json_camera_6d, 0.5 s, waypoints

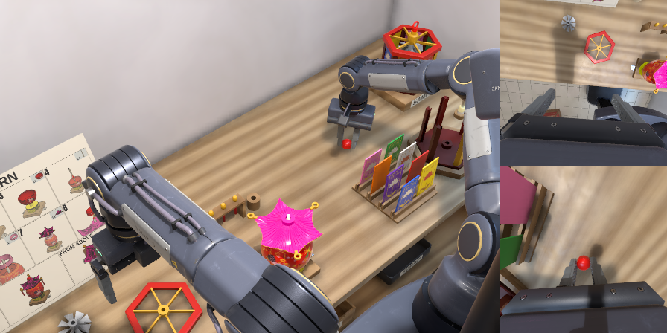R 253 -65 1615, 1 69 72, -95 -21 21, 25. L -169 169 976, 1 69 72, 77 -47 44, 110. Base. Camera 1160, -1 -69 -72
{"right": {"position": [0.253, -0.065, 1.615], "rotation": [-0.299, 0.690, -0.659, -0.954, -0.210, 0.213], "gripper": 0.025}, "left": {"position": [-0.169, 0.169, 0.976], "rotation": [-0.643, -0.546, 0.537, 0.765, -0.468, 0.442], "gripper": 0.110}, "base": [0.000, 0.000, 0.000]}

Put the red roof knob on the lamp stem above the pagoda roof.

{"right": {"position": [0.184, -0.023, 1.447], "rotation": [0.180, 0.707, -0.684, -0.984, 0.136, -0.117], "gripper": 0.014}, "left": {"position": [-0.169, 0.169, 0.976], "rotation": [-0.643, -0.546, 0.537, 0.765, -0.469, 0.441], "gripper": 0.110}, "base": [0.000, 0.000, 0.000]}
